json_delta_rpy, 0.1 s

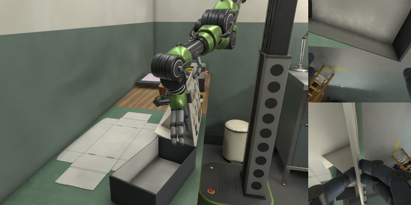R 298 358 286, -16 43 -89, -98 0 18, 0, tips 0 -8 144, 12 6 146, -12 6 146. L 288 770 188, -19 16 -97, -12 -98 -14, 126, tips 0 75 145, 12 -74 147, -12 -74 147. Base. Camera 216 1479 552, 22 -91 -34, -97 -23 0

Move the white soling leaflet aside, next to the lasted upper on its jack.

{"right": {"position": {"x": 0.3, "y": -0.1, "z": 7.4}}}
